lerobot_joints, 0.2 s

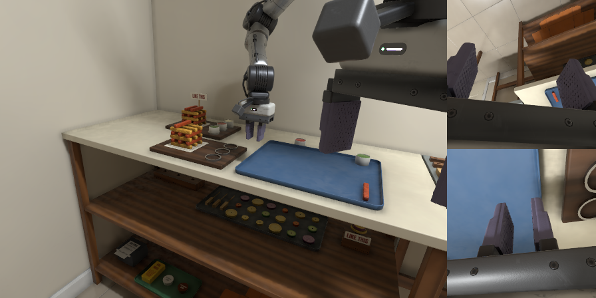R joints 14 58 -73 112 32 -62 28, 242 -300 105, 0 0 -100, 58 -81 0, 24. L joints 29 36 -44 104 46 -100 44, 461 229 265, 0 0 -100, 0 -100 0, 94. Torso joints 671. Base. Camera 680 353 346, -42 -84 -35, -90 44 4
{"right_j1.pos": 13.9, "right_j2.pos": 58.1, "right_j3.pos": -72.8, "right_j4.pos": 112.0, "right_j5.pos": 32.3, "right_j6.pos": -62.1, "right_j7.pos": 27.6, "right_grip.pos": 25, "left_j1.pos": 29.1, "left_j2.pos": 36.4, "left_j3.pos": -43.8, "left_j4.pos": 104.4, "left_j5.pos": 46.2, "left_j6.pos": -99.7, "left_j7.pos": 44.3, "left_grip.pos": 100, "t1.pos": 670.9, "forward.pos": 0.0, "left.pos": 0.0, "turn_left.pos": 0.0}

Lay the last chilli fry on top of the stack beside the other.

{"right_j1.pos": 10.8, "right_j2.pos": 53.1, "right_j3.pos": -73.9, "right_j4.pos": 114.1, "right_j5.pos": 25.7, "right_j6.pos": -66.6, "right_j7.pos": 33.0, "right_grip.pos": 25, "left_j1.pos": 29.1, "left_j2.pos": 36.5, "left_j3.pos": -43.8, "left_j4.pos": 104.5, "left_j5.pos": 46.2, "left_j6.pos": -99.6, "left_j7.pos": 44.2, "left_grip.pos": 100, "t1.pos": 670.9, "forward.pos": 0.0, "left.pos": 0.1, "turn_left.pos": 0.0}
